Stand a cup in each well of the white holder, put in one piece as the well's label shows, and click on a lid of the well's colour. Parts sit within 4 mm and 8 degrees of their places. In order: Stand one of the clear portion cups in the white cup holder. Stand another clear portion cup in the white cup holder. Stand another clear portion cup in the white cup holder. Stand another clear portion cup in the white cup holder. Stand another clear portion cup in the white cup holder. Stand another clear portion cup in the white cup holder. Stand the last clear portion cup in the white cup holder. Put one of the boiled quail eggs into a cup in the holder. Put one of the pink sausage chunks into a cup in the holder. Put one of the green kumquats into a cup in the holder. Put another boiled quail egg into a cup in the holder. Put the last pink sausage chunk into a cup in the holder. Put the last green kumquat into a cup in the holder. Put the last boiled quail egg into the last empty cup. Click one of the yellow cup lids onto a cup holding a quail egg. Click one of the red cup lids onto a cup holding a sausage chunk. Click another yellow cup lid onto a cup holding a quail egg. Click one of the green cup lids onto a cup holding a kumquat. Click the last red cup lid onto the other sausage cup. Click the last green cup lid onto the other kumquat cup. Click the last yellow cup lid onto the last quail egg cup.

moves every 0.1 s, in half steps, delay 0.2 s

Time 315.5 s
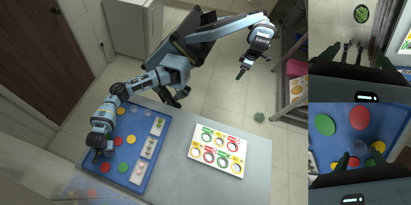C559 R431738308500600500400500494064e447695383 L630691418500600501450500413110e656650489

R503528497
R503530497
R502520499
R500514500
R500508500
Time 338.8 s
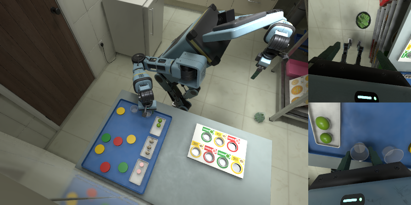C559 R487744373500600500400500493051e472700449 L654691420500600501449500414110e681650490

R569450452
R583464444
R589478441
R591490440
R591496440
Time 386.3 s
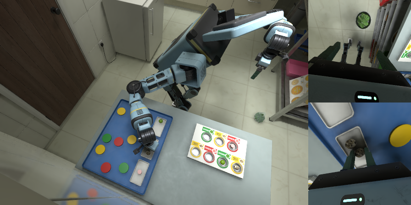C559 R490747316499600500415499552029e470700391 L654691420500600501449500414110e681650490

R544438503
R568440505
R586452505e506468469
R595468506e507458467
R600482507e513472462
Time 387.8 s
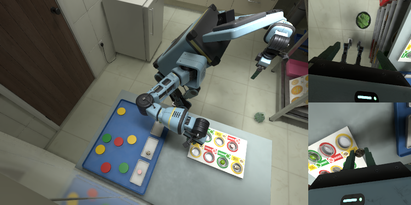C559 R555730321499600500415499552029e488689358 L654691420500600501449500414110e681650490

R602504508
R602506505
R599508505
R586512505
R569514506
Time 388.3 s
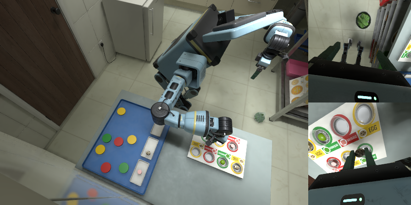C559 R583730324499600500415499552029e508684343 L654691420500600501449500414110e681650490

R542514505
R521512501
hold
hold
R500500500
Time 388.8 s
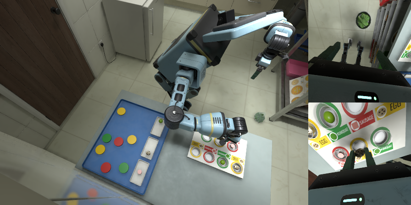C559 R599734325499600500415499552029e522682337 L654691420500600501449500414110e681650490

hold
hold
R501516502
R501528502
R500524500
R500514500
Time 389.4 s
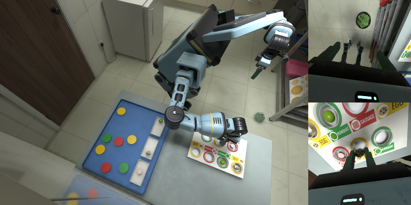C559 R599735325500600500415500552029e522682337 L654691420500600501449500414110e681650490

hold
R498502501500500500521
R500500500
hold
hold
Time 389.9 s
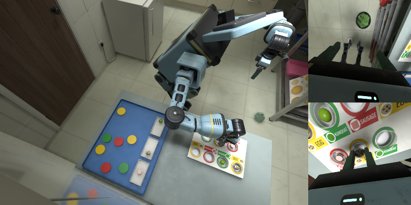C559 R599739325500600500415500552036e522683337 L654691420500600501449500414110e681650490

hold
hold
hold
hold
hold
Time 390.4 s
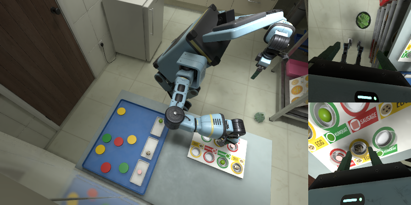C559 R599739325500600500415500552050e522683337 L654691420500600501449500414110e681650490

hold
hold
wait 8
R479484493
R455472485500498500484
R429472475500496500500
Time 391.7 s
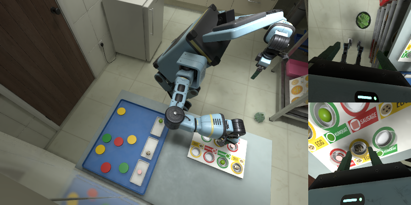C559 R599739325500600500415500552050e522683337 L654691420500600501449500414110e681650490

R411480469500496500500
R401488466500496500500
R400494465500496500500e429514542
R400498465500496500500e434512543
R400500465500496500500
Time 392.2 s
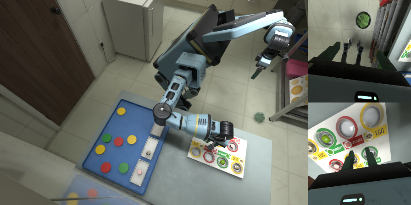C559 R579733318500600500413500549034e506685344 L654691420500600501449500414110e681650490

R400500465
R402498464498496501500
R401500466
R401500466501496502500e465506536
R400500465500496500500
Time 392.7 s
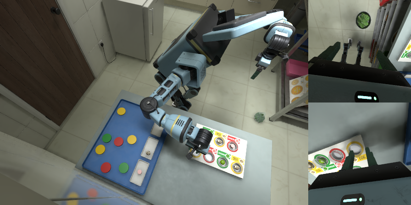C559 R552733308501600500411501546034e491690355 L654691420500600501449500414110e681650491

R400500465498496501500
R400500465498496501500
R400500465501496502500
R400500465501496502500
R400500465498496501500e494490505
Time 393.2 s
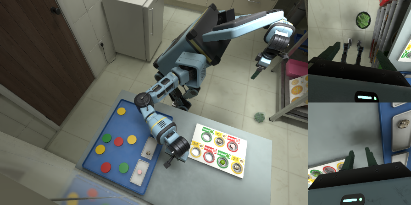C559 R524733298500600500409501542034e483692363 L654691420500600501449500414110e681650491

R400502465498496501500
R402504464498496501500
R403510462498496501500
R406516465498496501500
R418522471498496501500
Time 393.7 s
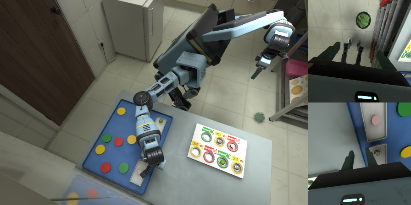C559 R497733289501600500408500539034e483690364 L654691420500600500449500414110e681650491

R434526476
R463524483
R485518491
hold
R500502497
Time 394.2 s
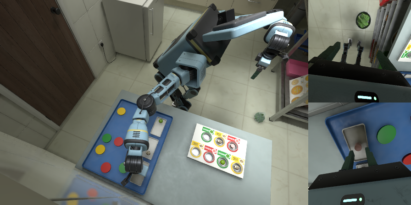C559 R477739282501600500407501537034e488689358 L654691420500600501449500414110e681650490

R502502499
hold
hold
hold
R505512496
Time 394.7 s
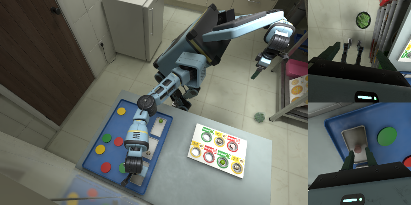C559 R477740281500600500407500537034e488690358 L654691420500600501449500414110e681650490

R509526495
R507526497
R502520499
R500512500
R501508502
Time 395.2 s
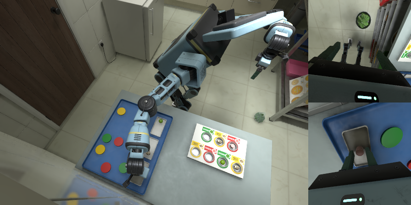C559 R478745280500600500407500537034e489691358 L654691420500600501449500414110e681650490

hold
hold
R499500498500500500487
hold
R500500500
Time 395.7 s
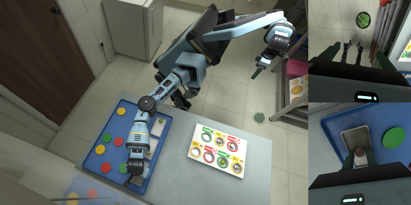C559 R478746281500600500407500537032e489692358 L654691420500600501449500414110e681650490

hold
hold
hold
R508470501
R521444504e491480505
R547436511
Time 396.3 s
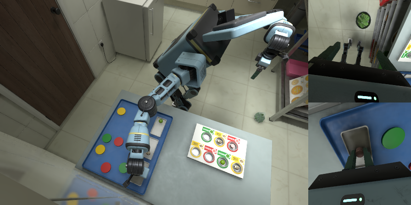C559 R478746281500600500407500537022e489692358 L654691420500600501449500414110e681650490

R574440515
R591454517
R600472520
R606484520
R607492522
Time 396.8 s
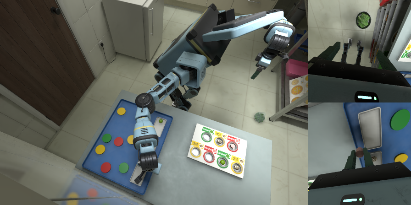C559 R496731284500600499407500537022e486689360 L654691420500600501449500414110e681650490

R607498522
R609500520e515492483
R609500520
R607502522
R606502520
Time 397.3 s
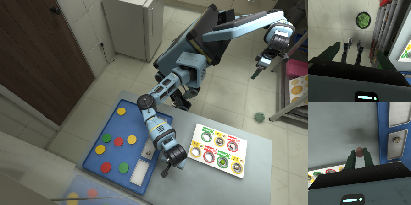C559 R525729290499600499407500537022e488689358 L654691420500600501449500414110e681650490

R606502520
R607500522
R606502523
R604506521
R603508520
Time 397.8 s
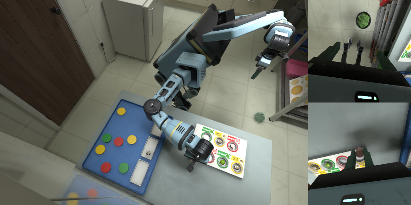C559 R554729296500600500407500537022e497687350 L654691420500600501449500414110e681650490

R591510517
R575514514
R547516511
R522512505
R508508501
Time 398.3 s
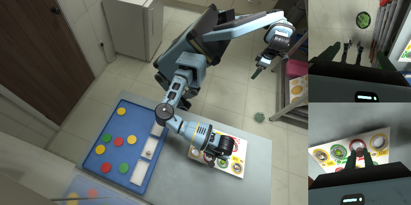C559 R578732301500600500407500537022e511683342 L654691420500600501449500414110e681650490

hold
hold
hold
hold
R497514500
R497528503
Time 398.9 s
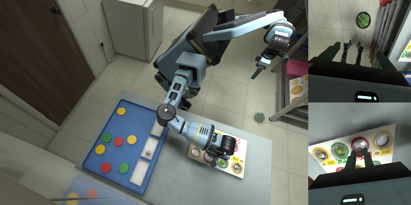C559 R580734302500600500407500537022e513683341 L654691420500600501449500414110e681650490

R498526501
R498516501
R500508500
R500502500500500500520
hold
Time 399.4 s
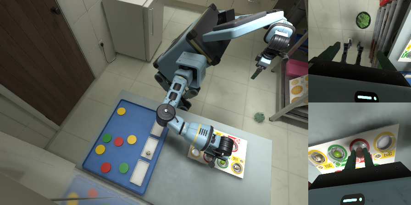C559 R579739302500600500407500537022e512684341 L654691420500600501449500414110e681650490

hold
hold
hold
hold
R484486513
R466472528500500500495
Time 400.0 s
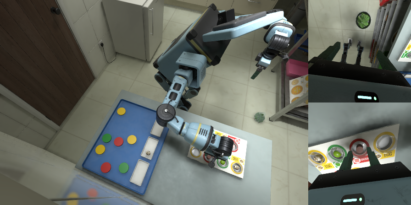C559 R579739302500600500407500537042e512684341 L654691420500600501449500414110e681650490

R444472545
R429480559
R423488564
R422494565e426524562
R422496565e427520569
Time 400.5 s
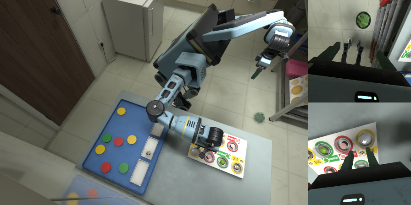C559 R566733313500600499407500537037e500687348 L654691420500600501449500414110e681650490

R419498565
R419500565
R422500565
R422500565e444506593
R420500564e448490601
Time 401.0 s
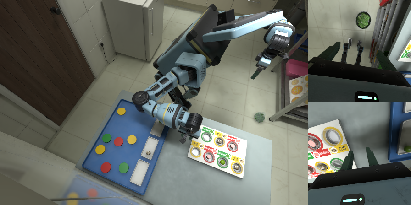C559 R544733330500600499407500537037e481694368 L654691420500600501449500414110e681650490

R419502565e455498610
R422504565
R423510564
R424514561
R434518553
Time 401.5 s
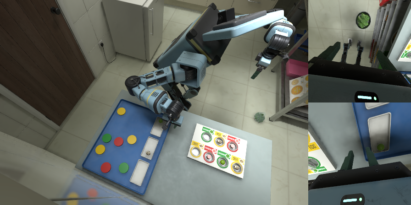C559 R522733348500600499407501537037e467696397 L654691420500600501449500414110e681649491

R451522542
R472520525
R488516510
R496510501
hold
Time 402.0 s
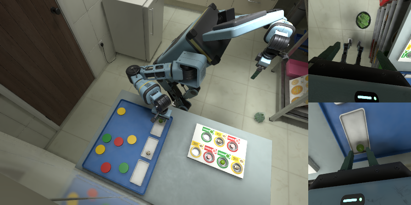C559 R509738359500600500407500536037e466700422 L654691420500600501449500414110e681649491

hold
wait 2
R500516503
R501532504
R503530503
R501522502
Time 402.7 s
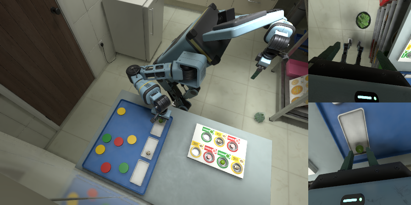C559 R508741359500600500407500537037e466701423 L654691420500600501449500414110e681649491

R500514500
R500510500
hold
hold
R500500500500500500487
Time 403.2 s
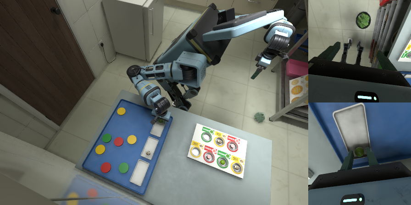C559 R508747360500600500407500536037e467703424 L654691420500600501449500414110e681649491

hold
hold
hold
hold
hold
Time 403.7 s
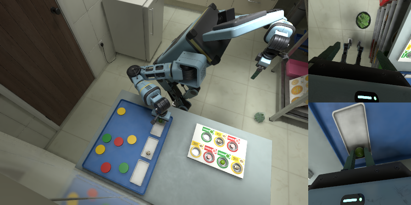C559 R508747360500600500407500536026e467703424 L654691420500600501449500414110e681649491

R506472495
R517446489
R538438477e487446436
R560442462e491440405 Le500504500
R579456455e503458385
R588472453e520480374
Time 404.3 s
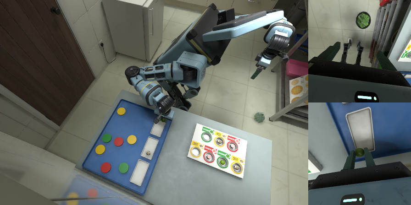C559 R514736356500600500407500537027e465697417 L654691420500600501449500414110e681649491

R592484455e529488377
R595490455e540498378
R596496459
R597500461
R598502465
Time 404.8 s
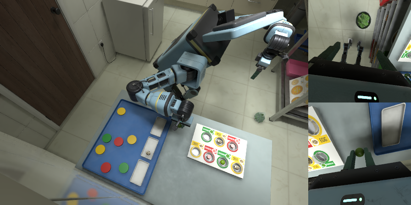C559 R539729344500600500407500537026e471691383 L654691420500600501449500414110e681650490

R599504467
R600506471
R600508474
R587510481
R570514485
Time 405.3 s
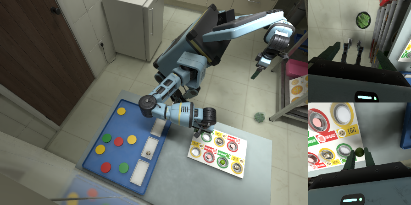C559 R567730335499600500407499537026e490687356 L654691420500600501449500414110e681650490

R544516491
R520512497
R507506499
hold
hold
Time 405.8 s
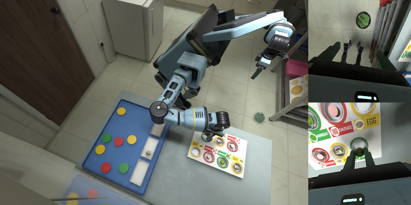C559 R580734332500600500407500537026e504685345 L654691420500600501449500414110e681650490

hold
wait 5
R498514501
R500526503
R500524503
R501516502
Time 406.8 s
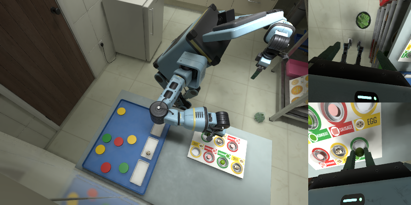C559 R580735333500600500407500536026e504685345 L654691420500600501449500414110e681650490

hold
R500502500500500500520
hold
hold
hold
